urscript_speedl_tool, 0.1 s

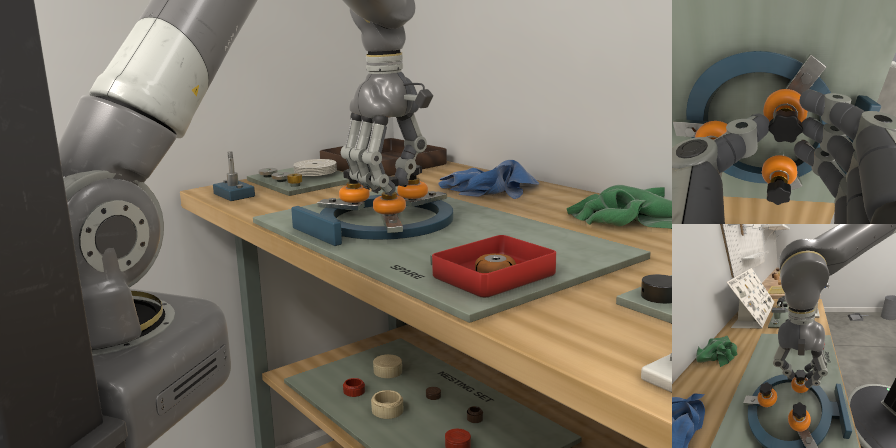R 74 285 1230, 0 100 0, -82 0 -57, 32, tips 0 -27 176, 30 24 178, 0 28 178, -30 23 178. Base. Camera 390, -2 28 96, 100 6 0

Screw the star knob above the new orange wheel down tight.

speedl(in_tool([0.000, -0.005, 0.000, 0.00, 0.00, 0.24]), a=5)
rq_move(228)
set_thumb([0.000, 0.025, -0.009])
set_index([0.000, -0.015, 0.000])
set_middle([0.000, -0.014, 0.001])
set_ring([0.000, -0.018, 0.000])
set_base([0.000, 0.000, 0.00])
